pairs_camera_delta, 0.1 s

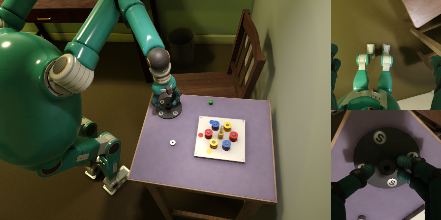R 8 -26 930, 13 58 81, 86 -46 19, 31, tips 0 -25 145, 12 23 146, -12 23 147. L -214 -385 1009, 13 58 80, 79 43 -43, 126, tips 0 75 145, 12 -74 147, -12 -74 147. Base. Camera 768, -13 -58 -80

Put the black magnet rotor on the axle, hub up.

R: position x=+1 y=+3 z=+4 rotation rx=+0.0 ry=+0.0 rz=-0.1 grip=+1 thumb thumb_x=+0 thumb_y=+0 thumb_z=+0 index index_x=+0 index_y=+0 index_z=+0 middle middle_x=+0 middle_y=+0 middle_z=+0 | L: position x=+0 y=+0 z=+0 | base forward=+0 left=+0 turn_left=+0.0
